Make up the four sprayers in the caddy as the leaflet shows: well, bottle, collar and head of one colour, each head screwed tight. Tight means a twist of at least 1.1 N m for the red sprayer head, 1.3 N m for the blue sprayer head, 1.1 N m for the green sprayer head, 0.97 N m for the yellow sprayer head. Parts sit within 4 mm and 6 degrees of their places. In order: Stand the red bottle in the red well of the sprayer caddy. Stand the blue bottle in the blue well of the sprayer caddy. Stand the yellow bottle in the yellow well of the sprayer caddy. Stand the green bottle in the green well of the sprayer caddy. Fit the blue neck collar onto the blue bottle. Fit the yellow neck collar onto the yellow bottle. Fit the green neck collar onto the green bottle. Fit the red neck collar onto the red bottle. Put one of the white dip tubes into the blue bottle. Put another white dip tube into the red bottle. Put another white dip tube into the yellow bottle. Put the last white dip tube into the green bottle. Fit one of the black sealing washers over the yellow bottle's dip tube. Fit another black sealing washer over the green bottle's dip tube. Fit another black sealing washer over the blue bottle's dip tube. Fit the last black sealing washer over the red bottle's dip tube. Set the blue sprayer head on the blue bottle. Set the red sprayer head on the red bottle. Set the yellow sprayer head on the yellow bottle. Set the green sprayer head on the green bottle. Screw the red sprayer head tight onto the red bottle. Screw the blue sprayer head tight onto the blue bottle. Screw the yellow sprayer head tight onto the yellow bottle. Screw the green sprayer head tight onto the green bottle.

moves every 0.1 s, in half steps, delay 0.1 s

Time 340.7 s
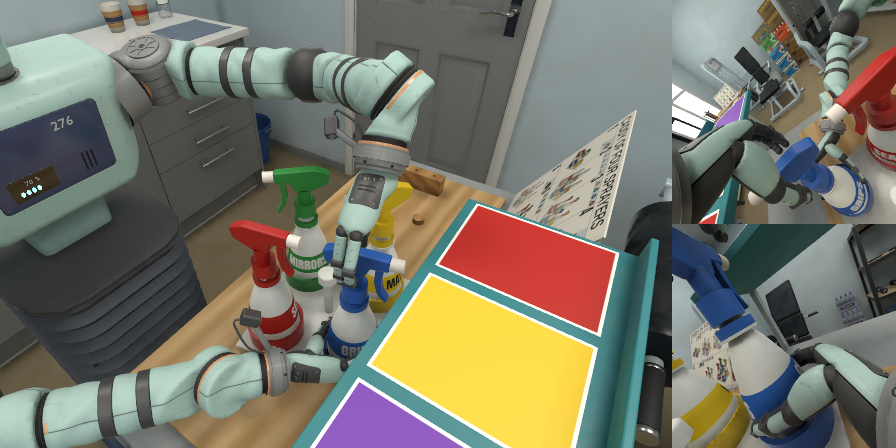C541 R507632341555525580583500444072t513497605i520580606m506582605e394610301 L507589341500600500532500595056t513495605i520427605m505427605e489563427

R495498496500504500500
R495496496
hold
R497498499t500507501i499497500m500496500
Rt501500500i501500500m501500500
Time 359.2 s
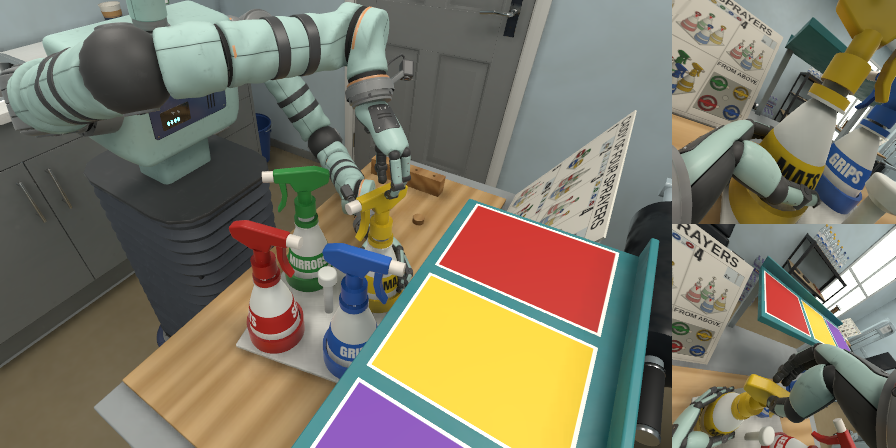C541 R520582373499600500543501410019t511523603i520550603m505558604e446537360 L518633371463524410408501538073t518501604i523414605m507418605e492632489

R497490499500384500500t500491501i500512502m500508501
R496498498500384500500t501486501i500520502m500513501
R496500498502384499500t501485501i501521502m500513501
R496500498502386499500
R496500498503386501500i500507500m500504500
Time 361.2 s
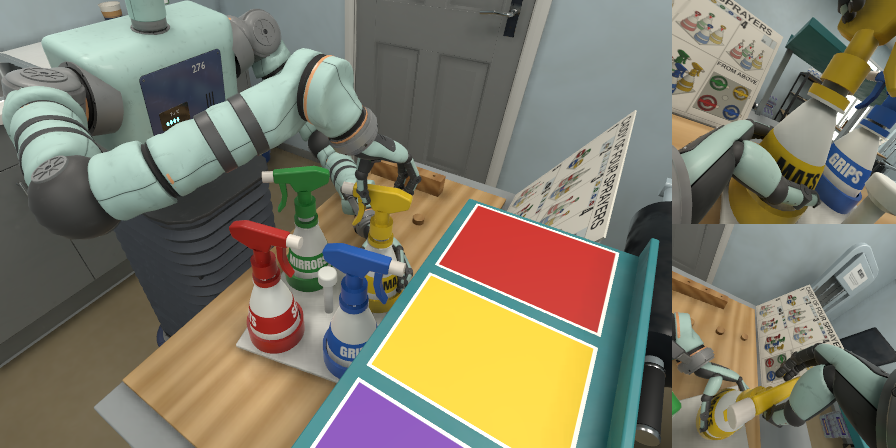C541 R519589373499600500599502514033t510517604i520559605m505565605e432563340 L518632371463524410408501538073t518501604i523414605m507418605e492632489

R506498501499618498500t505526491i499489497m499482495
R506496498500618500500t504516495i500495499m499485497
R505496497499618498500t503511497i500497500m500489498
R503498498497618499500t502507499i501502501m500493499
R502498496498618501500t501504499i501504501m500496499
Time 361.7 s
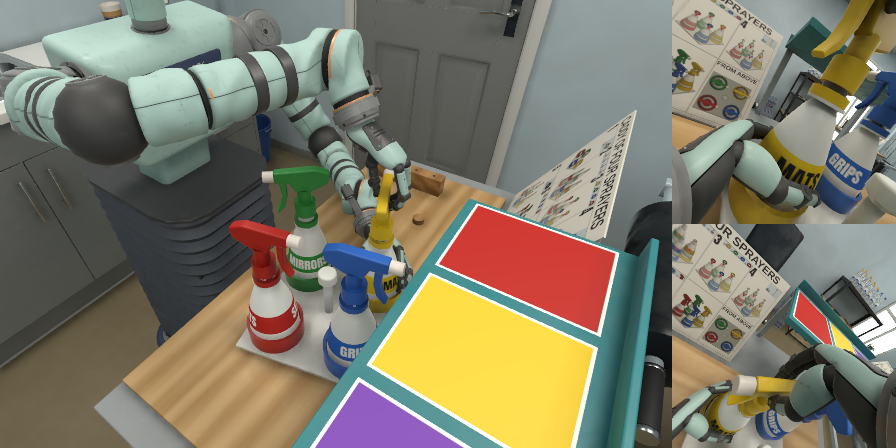C541 R519589373500600501557501418018t511525603i519551603m505560605e440546350 L518633371463524410408501538073t518501604i522414605m507418605e492632489

R503498493498618501500t501501500i501505502m500497500
R501498494497610502500t502500500i500505501m500498499
R501496497497568499500t502499500i500504501e531488580
Rt503499501i500503501m499498500
R496496498t503498501m499498500
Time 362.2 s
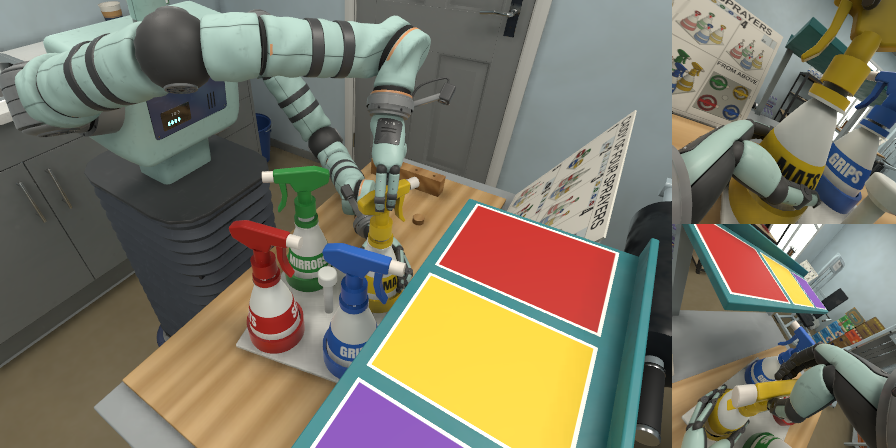C541 R520589372500600501476501403025t509522603i519557605m506562605e454537376 L518633371463524410408501538073t518502604i523414605m507418605e492632489

R497496499498502501500i500502500
hold
Rt502499500m499499500
R497496499500492500500 L500510500
R497488499500452500500t501500500m500499500
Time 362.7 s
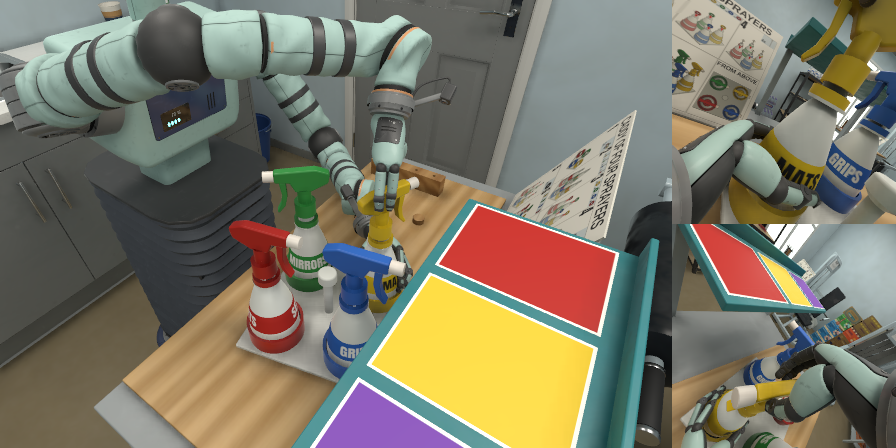C541 R520589372500600500476500403029t511520604i519559605m506562606e454536377 L518633371463524410408501538073t518502604i523414605m507418605e492632489

R497474499502408499500t499500500m500500499
R497458502502390499500t499498500i500501500m501502500
R497454502502386499500t500492500i500507500m500507500e442530399
R498470501502384499500t501487500i500513500m500512500
R497488499500384500500t502486500i500514501m499512500
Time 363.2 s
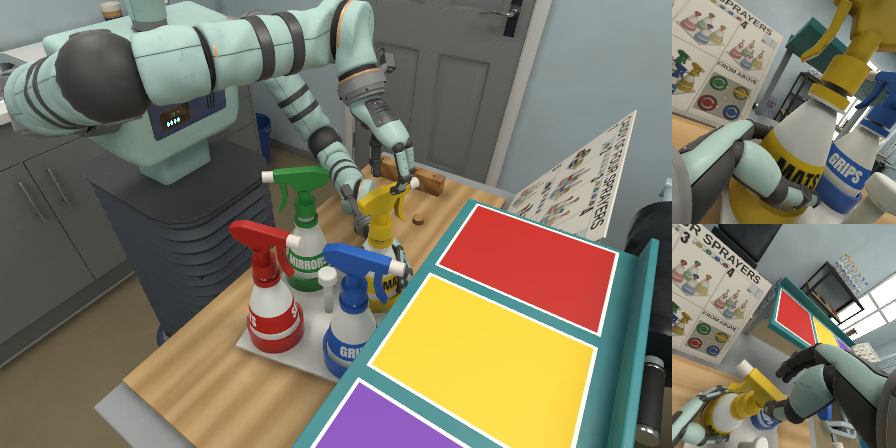C541 R520580373500600500562501422036t511516604i520563605m506565606e442537356 L518633371463524410408501538073t518502604i523414605m507418605e492632489

R496498498500386500500m500507500
R496500498502386499500t501495500m500503500
R496500498503384501500
R498500497503384501500
R499500498503384501500
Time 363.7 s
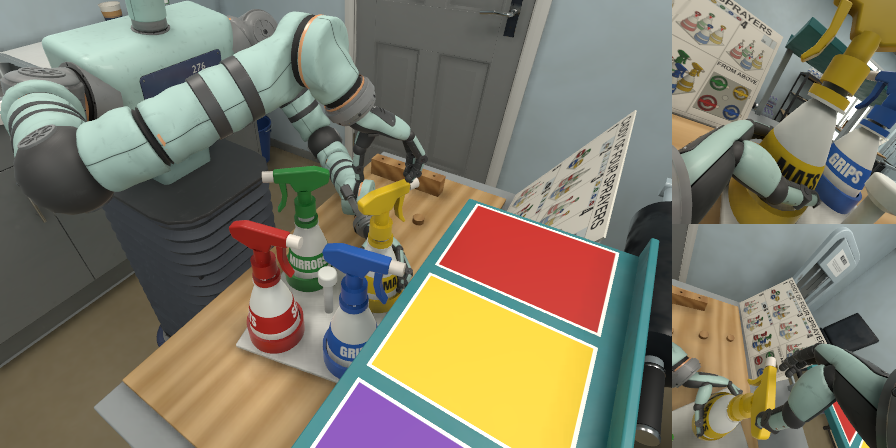C541 R519580373499600499598501521058t513504604i519575606m506575605e432555340 L518633371463524410408501538073t518502604i523414605m507418605e492632489

R498500497502384499500
R499500498503386501500
R499502498501394502500
R500516500500432500500
R499532503
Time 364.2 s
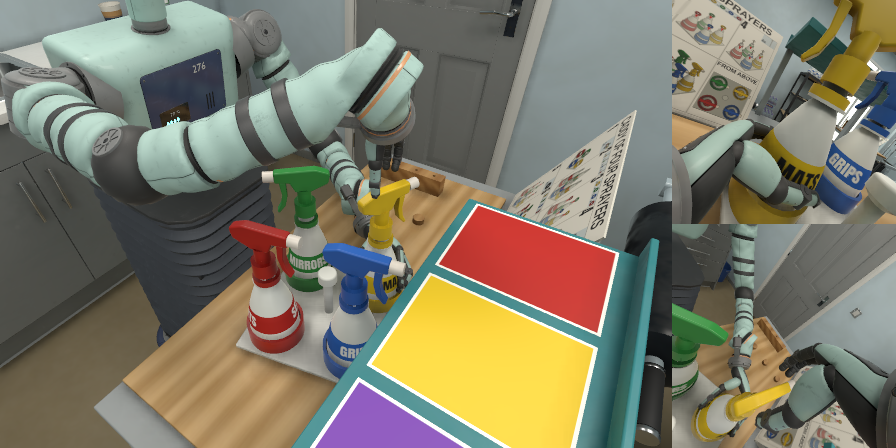C541 R518580372501600500533500595059t513504604i519575606m506575605e444560351 L518633371463524410408501538073t518502604i523414605m507418605e492632489

R497538499
R497534499501508502500t500503500m500497500
R500522500501550502500t500509500i501494500m500492500
R501508502498594501500t500512500i501491500m500488500
R499500503500612500500t500503500i500491499m500488500
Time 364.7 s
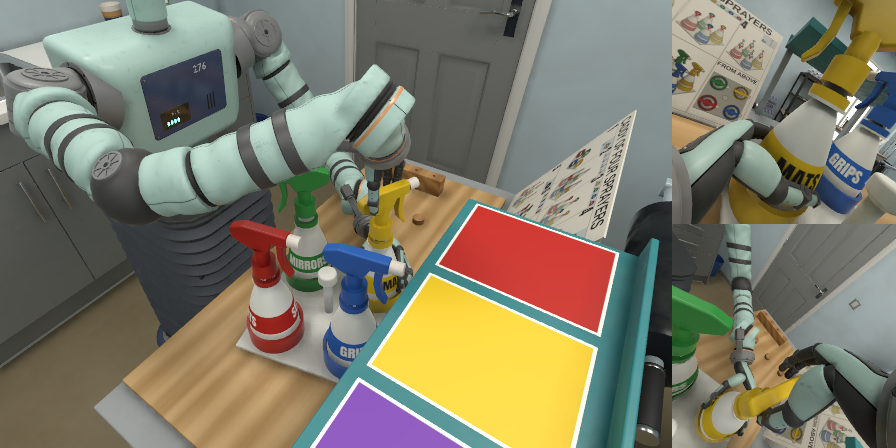C541 R519589373499600499553501585052t511507604i520572606m506571606e442566348 L518633371463524410408501538073t518502604i523414605m507418605e492632489

R501498502502616499500t502499500i500490499m499492499
R502500503502616499500i500494500m499494499e471470478
R502500503501616497500i500495500m499493499
R504498502501616497500t503507500i500499500m499495499
R503498501502618499500t504521498i499493498m499490497
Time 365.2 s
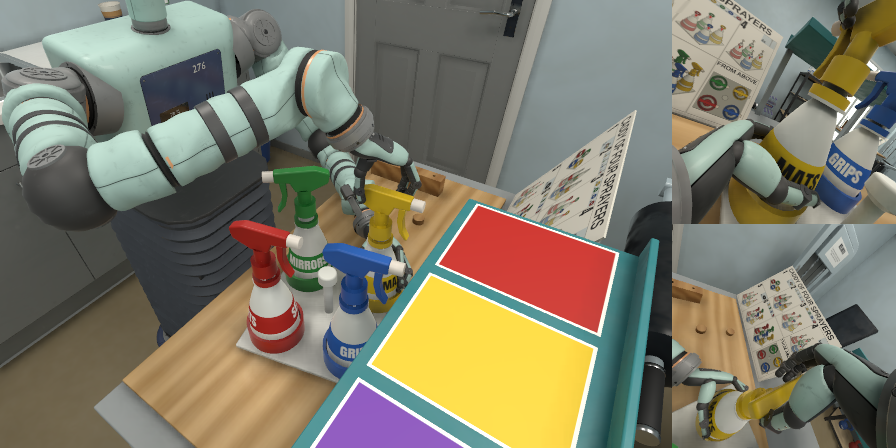C541 R519589373499600500600501492044t509507604i520561605m506565606e432560340 L518633371463524410408501538073t518502604i523414605m507418605e492632489

R503498501500618500500t505533493i498488496m499485494
R504498499497618499500t505532492i498488496m499483494
R505498497497618499500t505529491i499487497m499480494
R504496495497618499500t503518495i500493499
R501496494497618502500t502512497i500495500m500487497
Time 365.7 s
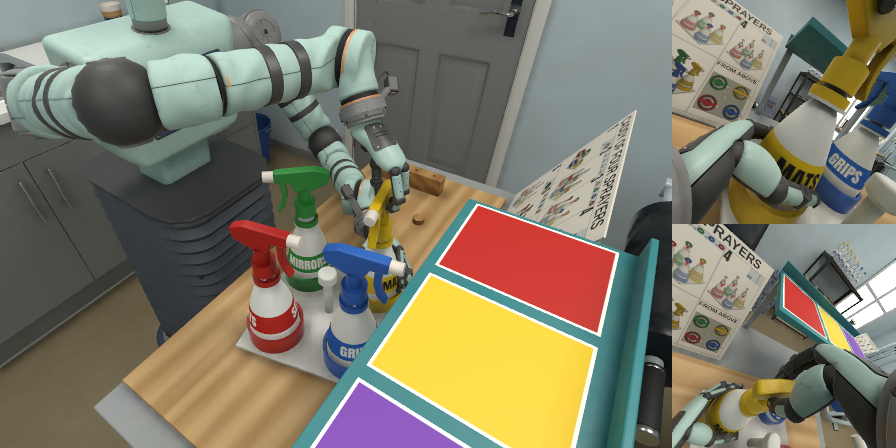C541 R520590373500600502537502407017t511524603i519548602m505558604e444543355 L518633371463524410408501538073t518502604i523414605m507418605e492632489

R499496496498610501500t501507499i500500501m500490498
R499494498497568499500t501503499i500502501m500493499
R498494501497524499500t501501500i500503501m499494499
Rt501499500i501504501m499495499
Rt501498500i501504501
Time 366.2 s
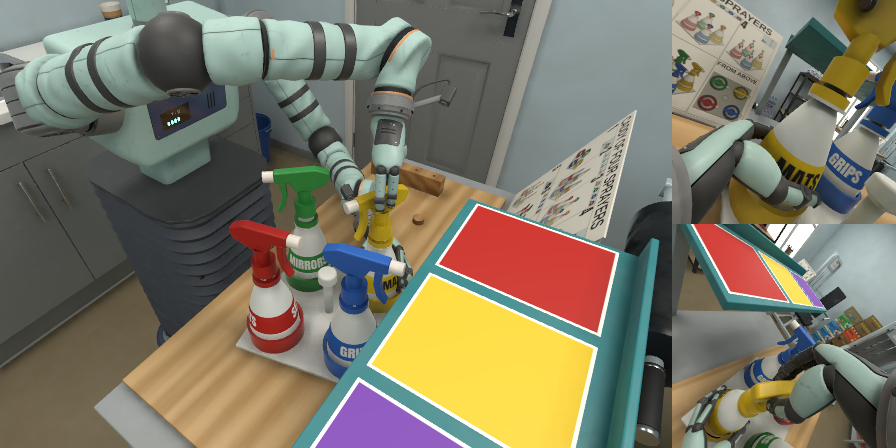C541 R520589372500600500475500403021t510521604i519550604m506559606e454538376 L518633371463524410408501538073t518502604i523414605m507418605e492632489

R498496501500492500500t501499500i500502501m499496499
R497486502500452500500t500501500i500499500m500499500
R497472502500410500500t500501500i499498499m500501500
R497458502502390499500t499500500i500499499m500502500
R497454502502384499500t500498500i500501500m500503500
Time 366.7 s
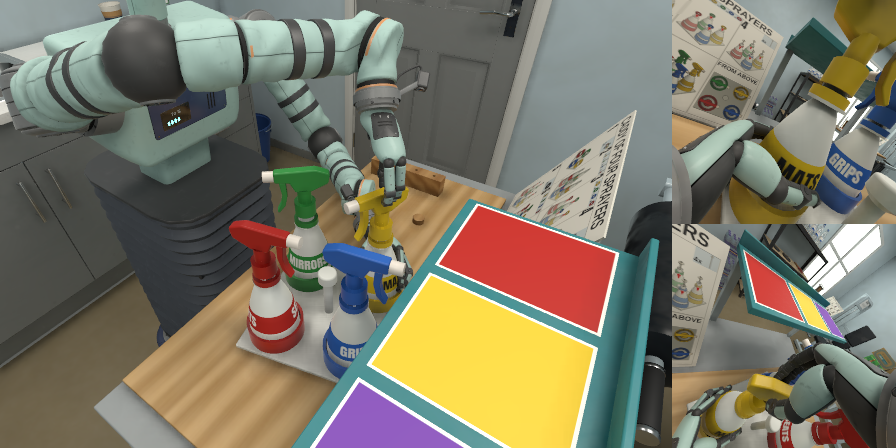C541 R520586373500600500522500403023t510520604i519552604m506558606e449536366 L518633371463524410407501538073t518502604i523414605m507418605e491632489

R498468501502384499500t500497500i500501500m500503500
R497488499500386500500t501493500i500509500m500506499
R497498499500386500500t501489500i500516501m500510499
R496498498503384501500t502486500i500519501m500513499
R496498498503384501500t502490501i500515501
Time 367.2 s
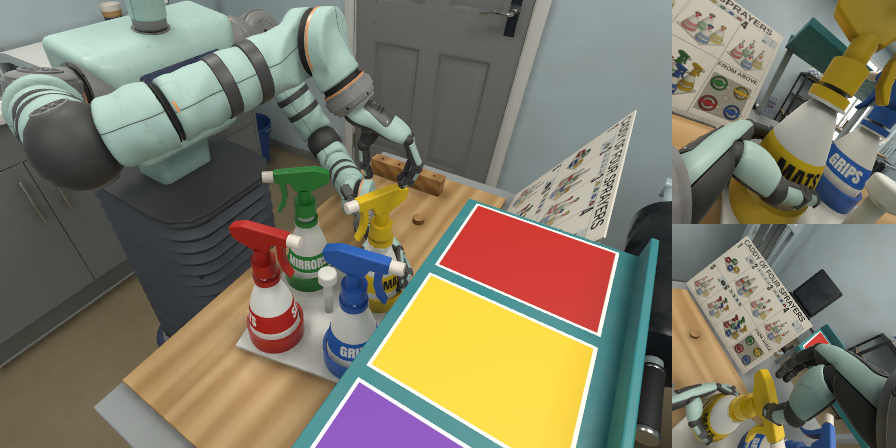C541 R519580374499600499597500477041t511512604i519563605m506567605e435550344 L518633371463524410407501538073t518502604i523414605m507418605e492632489

R498500497502384499500
R498500497503384501500
R498500497501386502500
R499500498501386502500
R500502500503392501500
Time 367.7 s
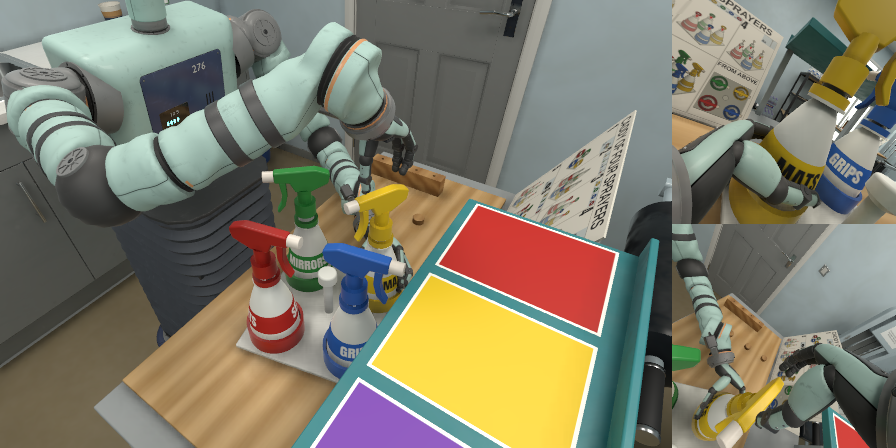C541 R518580373500600499565501576058t513504605i519574606m506575605e437562344 L518633371464524410407501538073t518502604i523414605m507418605e492632489

R501516502503432501500
R498532501500476500500
R497538499
R497538499498510501500t500502500i501498500m500497501
R500534500499550503500t500503500i500499500m500498500
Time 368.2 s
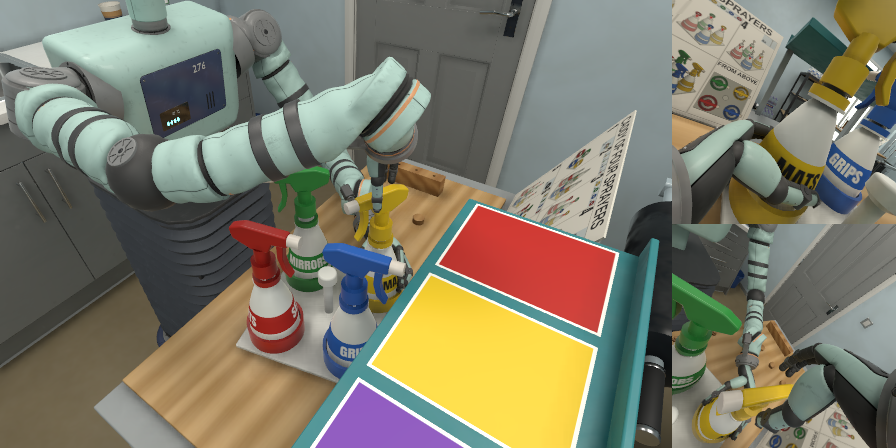C541 R518587373501600500529500596058t513504605i519574606m506575605e446564352 L518633371464524410407501538073t518502604i523414605m507418605e491632489

R501528502501592502500t500514499i500494500m499493499
R501514502502608499500t500503500i500497500m500497500
R499504503501610497500t502510500i500495500m499494500
R501500504502610499500t503517498i500492499m500490499e469478475
R503500505502608499500t504514499i500494500m499492499
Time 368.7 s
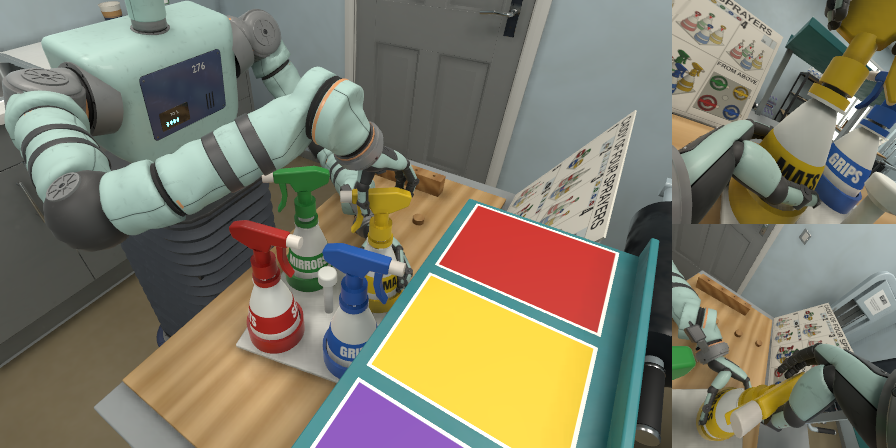C541 R519592373499600499592501538048t509510604i520569606m506571605e433568340 L518632371463524410408501538073t518502604i523414605m507418605e492632489

R504500502500610500500t505510499i500497500m499493499
R506500501499604498500t506505500i500502500m498494499
R504500499498566497500i500500499m497490499
R503500498499528498500t510502501m496491499
Ri500501500
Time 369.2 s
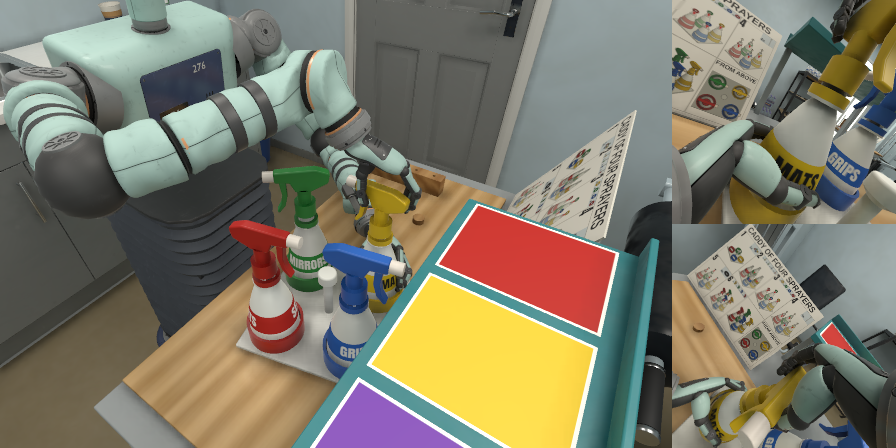C541 R519592374500600501593500464044t502513603i520565605m510573606e434558342 L518632371461524411408501540073t518502604i523415606m507419605e493631490

Rt511501502
R501500497496510501500t511501502m495493500
R501500497496522501500t511501502
R502500499497532502500i500501500
R502500499498526501500
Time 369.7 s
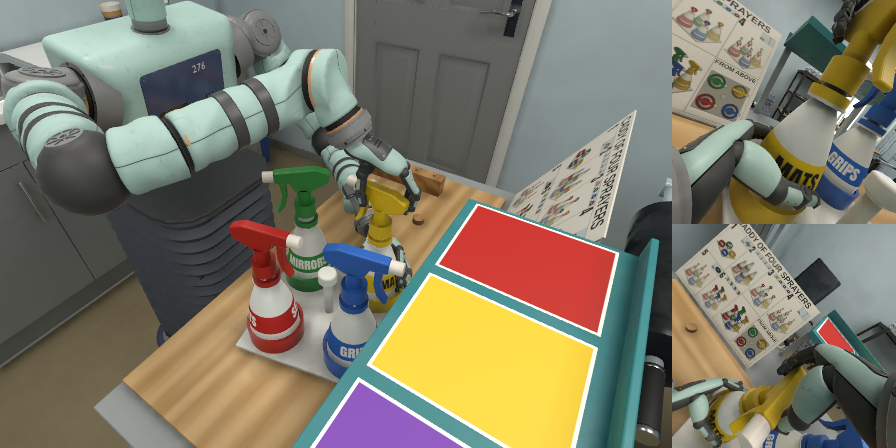C541 R519592373500600501590500457047t500510603i520566605m511573606e435557342 L518633371461524411409500541073t518502604i523415606m507419605e494631490

Rt512502501
hold
Rt513502502
R499500498496504501500t510502502m496494499
R497496499497478502500t510500502i500502500m496495499 L502504496
R499494498497450502500t509498501i500505500m496499499 L502498496t498471499i497513502m498513499
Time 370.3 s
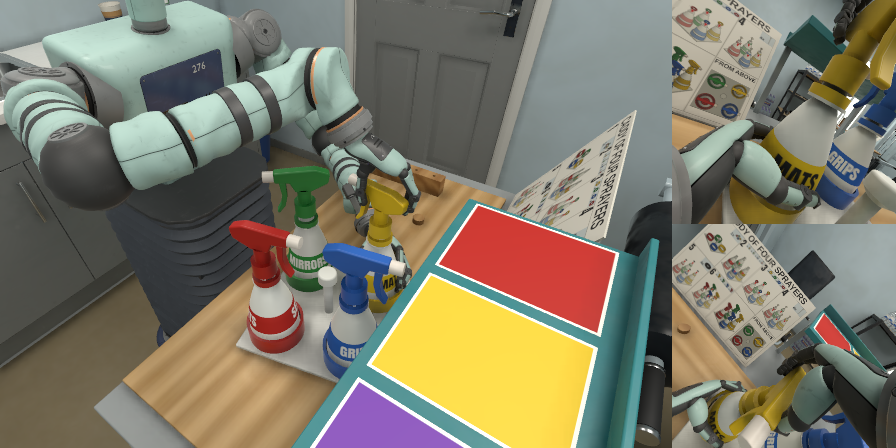C541 R519592373501600501589500454047t500510603i520566605m511572606e436556343 L518633371460524411409500541073t518502604i522415606m507419605e494631490

R499492498497438499500t508496501i500507500m497501499 Lt499490501i499504501m500505500
R496488501500432500500t507503501i500497501m497497500 L498500501t501501500i501499500m501500500
R496486498500424500500t505510501i500491500m498491500 L501496509t501502500i501498500m501499500
R497486495499422498500t503501500i500488500m499488500 L504492517t501502500i501499500m501499500
R498490497499450498500t502507499i500498499m500497499 L502492513t501501500m500498500
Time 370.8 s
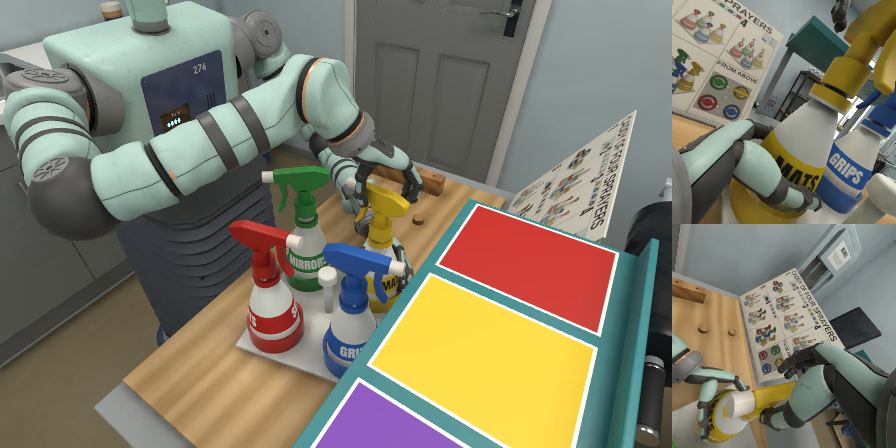C541 R519590373500600500599500514045t511511604i520567606m506569605e431564339 L518632371463525410408500538077t518505604i522413605m507417605e492632490

R498496501500490500500t502520496i499493499m500492498 Lt500504500i500499500m500493500
R498498504500546500500t503533491i499488497m499488496 L498496501t497505499i499498499m499494500
R498498504498592501500t503532489i499485496m499485495 Lt496504499i498498499
R498498504500610500500t499493502i501503501m500502501e518452517 Lt496502499m498498500
R499496503500612500500t499497501i500499500m500499500 Lt497501500
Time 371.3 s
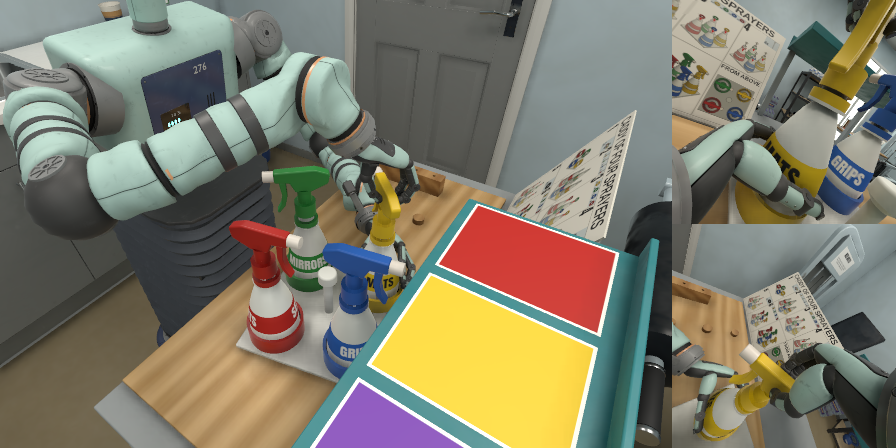C541 R519590372499600500600501501012t514532601i519555604m505557603e431560339 L519632372463524410407500538080t516510603i521413605m507411605e492632491

R501496502500612500500t500505498i499496499m500495499 Li499497499
R504498502498614501500t501506498i499497499m500496499 Li499496499
R501498502498614501500t501504500i500498500m500497500
R500496500496612501500t500500501i501501501m500498500 Li499498499
R499496498497612502500t500499501i501501501m500499500
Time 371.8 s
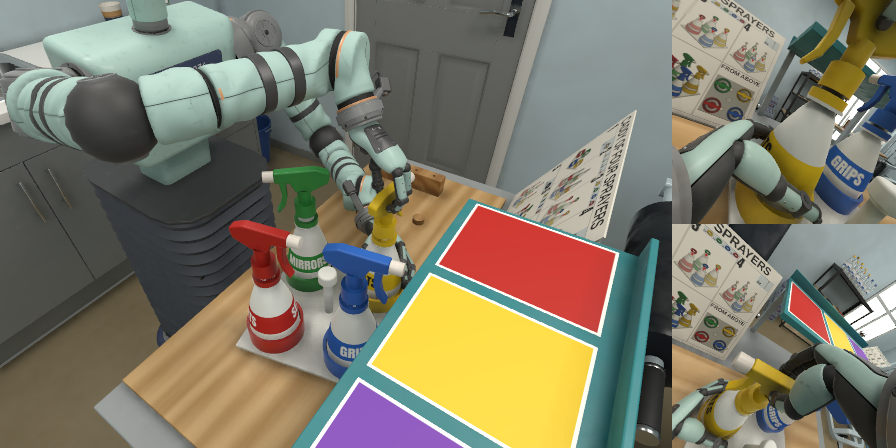C541 R520590372500600502548502412015t513529602i519554604m505557604e443544354 L519632373463524410407500538080t513511603i520410604m505410605e492632491

R499498498498608501500t501498501i500502501m500499500e554472618 Li500501500e504498499
R500496500498582501500m500500501
R498494501497542499500e521494561 Li501501501
R493496500499474498500t500501500i500499500m500499500
R490490499500422500500i500500499m500500499
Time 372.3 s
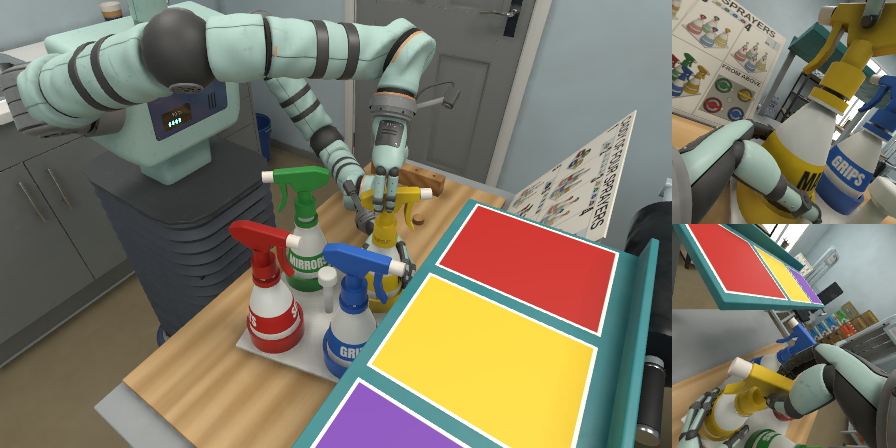C541 R520590372500600500469500405019t513525604i519556605m505558605e455536378 L519632373463524410407500538080t513511603i520410604m505410605e492632491

R490464499500438500500t499498499i500501499m500502499
R493444500500470500500t500496500i500504500m500504500
R498458504500452500500t500495500i501505501m500505500
R499484503500416500500t500492501i501507501m500507501
R499498498502398499500t500486501i500512501m500512501
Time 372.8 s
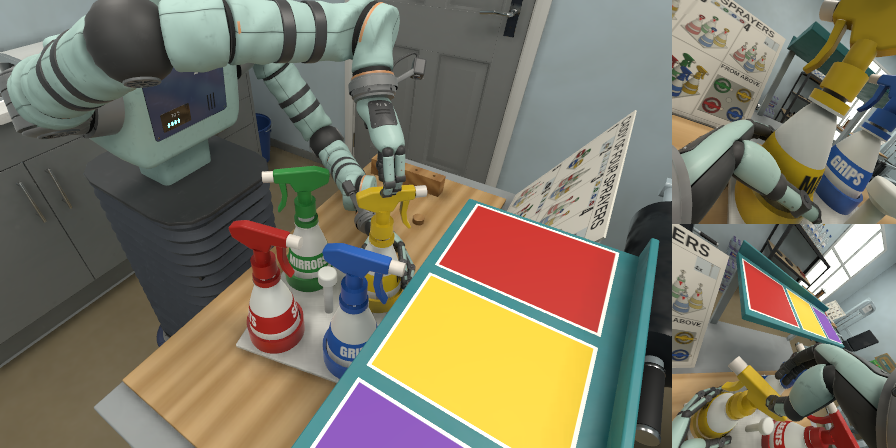C541 R519581372500600500523500403024t512523604i520558605m505561605e445531365 L519632373463524410407500538080t513511603i520411604m505410605e492632491

R495500496502396499500t500485500i500513500m500512500
R496498498502396499500t500488500m500508500
R497498499502394499500
R498498501500394500500i500502500
R498498501501394502500
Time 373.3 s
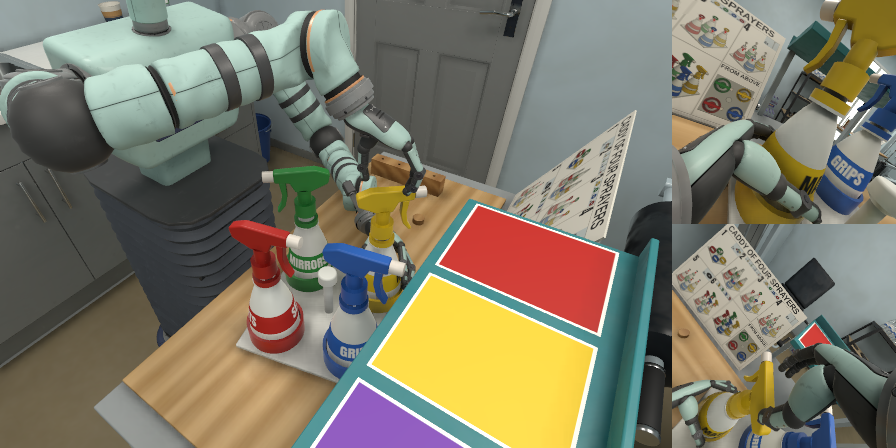C541 R519581372500600500594500466054t512507604i520573605m505574605e433546343 L519632372463525410407500538080t513511603i520411604m505410605e492632491

R498500501503394501500
R498500501503394501500
R500500500503394501500
R499500503503394501500
R499500503502396499500
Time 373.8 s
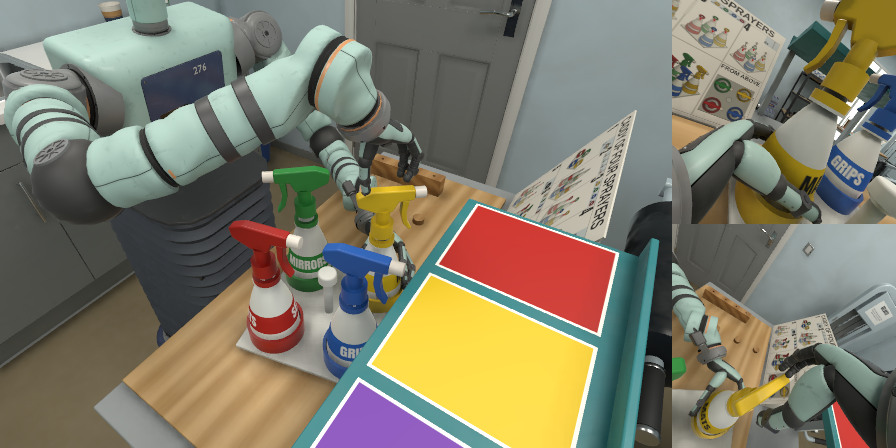C541 R519581372499600500578501562056t512505604i520574605m505574605e435559342 L519632372463525410407500538080t513511603i520411604m505410605e492632491

R499496506500402500500
R497498507500438500500
hold
hold
R494496499
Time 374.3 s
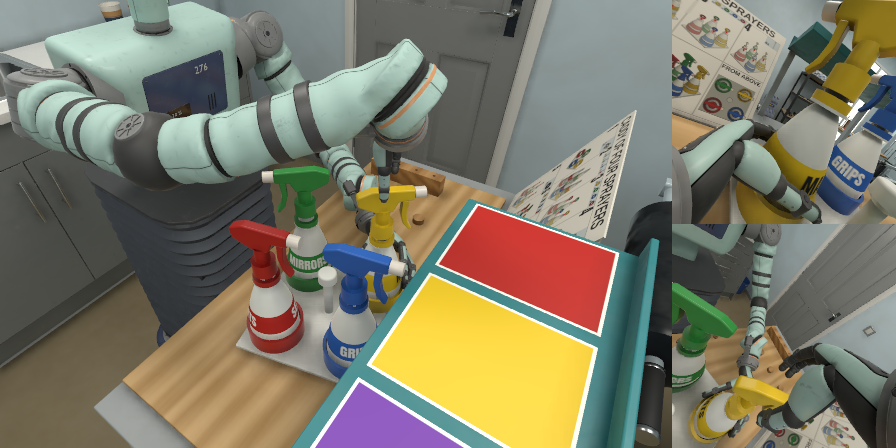C541 R520581372500600501522499598056t512505604i520573605m505574605e448558355 L519632373463524410407500538080t513511603i520411604m505410605e492632491

hold
hold
hold
hold
hold
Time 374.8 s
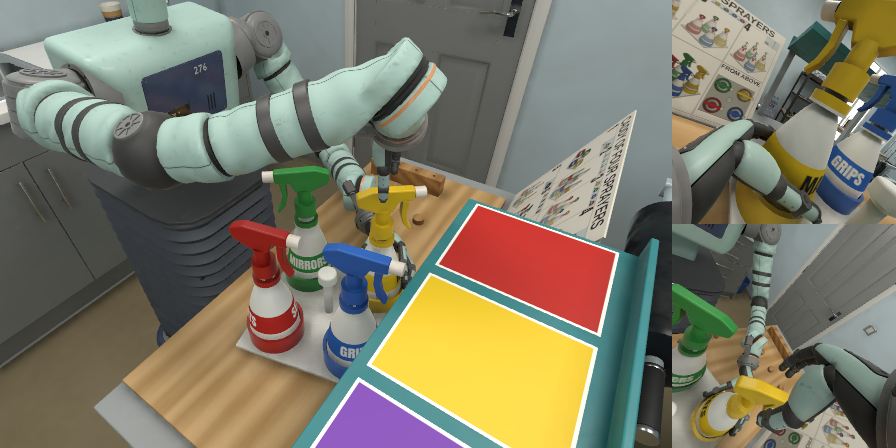C541 R519581372500600501522499598056t512505604i520573605m505574605e448558356 L519632373463524410407500538080t513511603i520411604m505410605e492632491

R494496502
hold
hold
hold
R493520504
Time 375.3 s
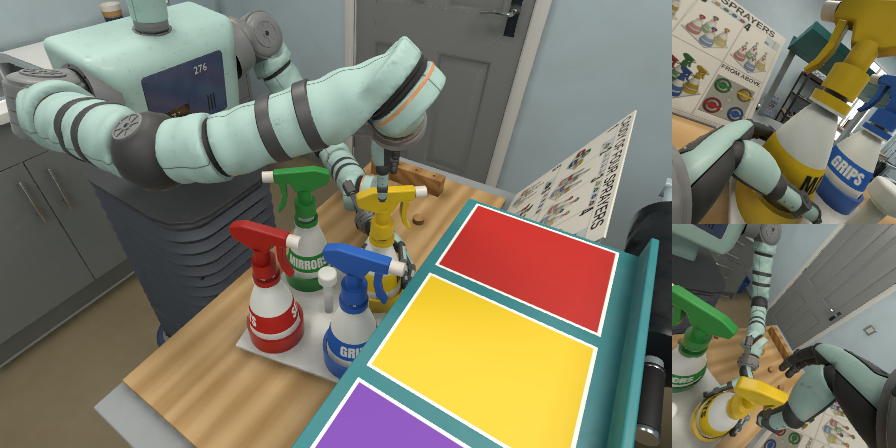C541 R519581372500600501522500597056t512505604i520573605m505574605e448558355 L519632373463524410407500538080t513511603i520411604m505410605e492632491

R491540504
R491536501
R496522501500504500500t500504500i500497500m500497500
R498508504500534500500t500506500i500495500m500495500
R498500504500566500500i500495500m500495500
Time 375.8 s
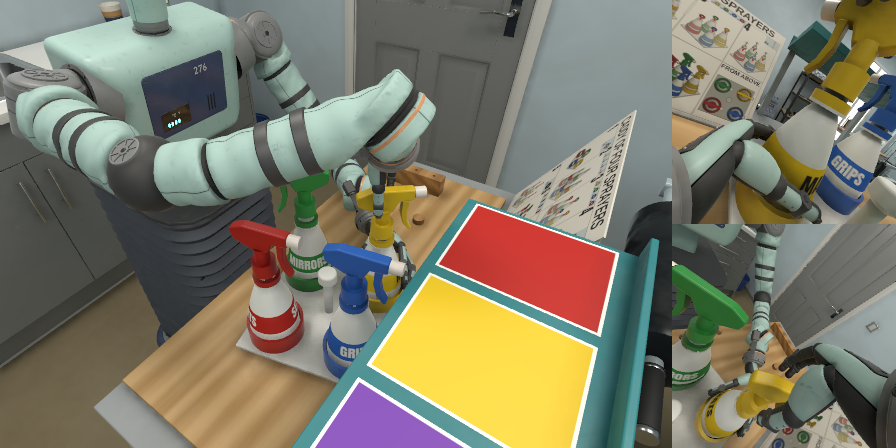C541 R518589373500600500527500596053t512507604i520572605m505573605e446564352 L519632373463524410407500538080t513511603i520411604m505410605e492632491

R497496502500578500500t500505500i500495500m500495500
R497496502500580500500t500501500i500499500m500499500
R499496503501580497500t500505500i500497500m500498500e463498469
R501496504501578497500t500501500m500498500
R499496503502562499500t500503500
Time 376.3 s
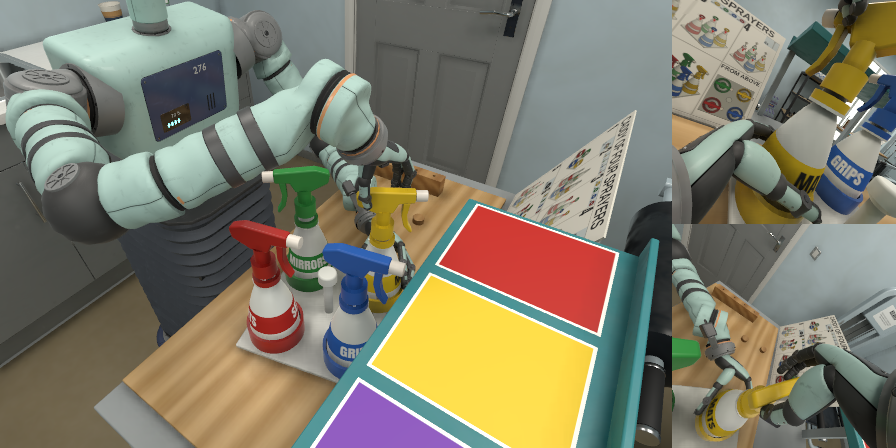C541 R518589373500600500585500552042t512513604i520567605m505568605e433565341 L519632373463524410407500538080t513511603i520411604m505410605e492632491

R499496503502534499500t501504500i500498500m500497500 Lt500497501i500505501m500503500
R499498498500472500500t500501500i500501500m500500499 Lt500492501i500511501m500509500
R499498496498418501500t500495500i500505500m500504500 Lt500488501i500513501m500512500
R501496497500414500500t500490500i500508500m500508500 Lt500493501i500505500m500511500
R500498500502434499500i500507500 Lt499497501i499500500m500499500
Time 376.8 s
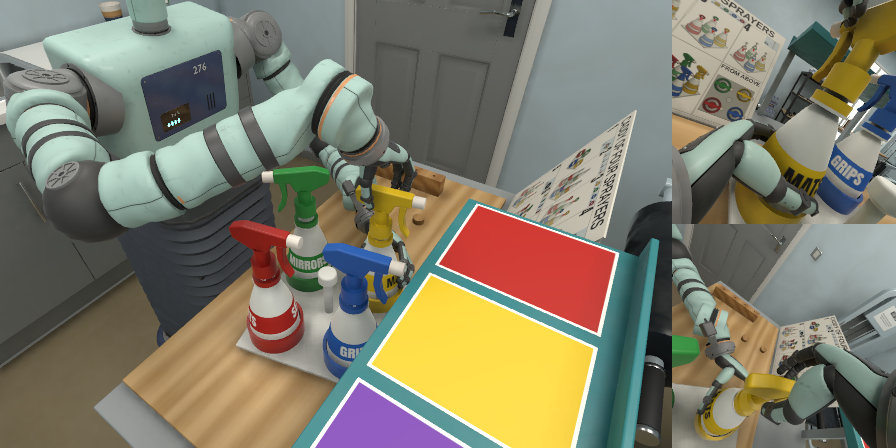C541 R519589372500600500576500565043t513513604i520568605m505568605e434565341 L519632373463524410407500538073t513505604i520420605m505418605e492632491

R499498503502464499500t500494500 Lt499492502i499501501m500501500
R498496504m500502500 Lt500486502i499504501m500503500
Lt500486502i500506501m500505500
Li500508501m500507500
hold
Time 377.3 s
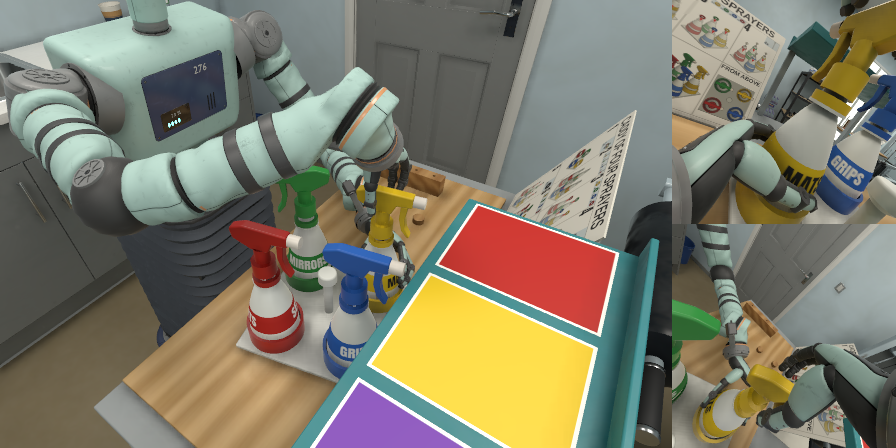C541 R519589372500600501559499581056t512505604i520573605m506573605e438566345 L519632373463524410407500538073t513503605i520418605m505416605e492632491

hold
Lt499488501
hold
L500498500500498500500
L501498497
L499496498500498500500
Lt499491501i499506500m500505500
